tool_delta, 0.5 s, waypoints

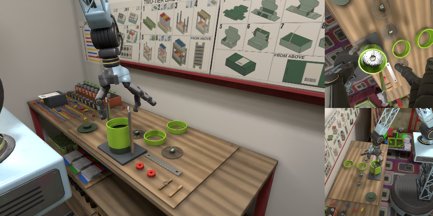R -165 309 742, 10 99 2, 94 -10 31, 103, tips 0 -72 176, 30 124 157, 0 55 178, -30 124 158. Base. Camera 1275, -1 38 93, 100 2 0

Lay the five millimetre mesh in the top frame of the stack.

R565568518506501495461t500519500i500501500m500478500r500501500 B500500500
